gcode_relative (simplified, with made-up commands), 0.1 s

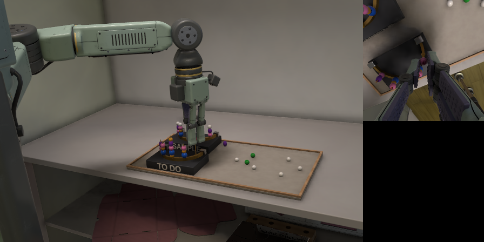R 718 -157 91, 1 0 -100, -64 -77 0, 11. Base. Camera -147 -409 431, 90 29 -32, 28 -96 -8

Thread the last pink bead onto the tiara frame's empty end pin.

G91 G1 X-0.7 Y-0.3 Z-2.6 A0.0 B0.0 C0.0 S9.0
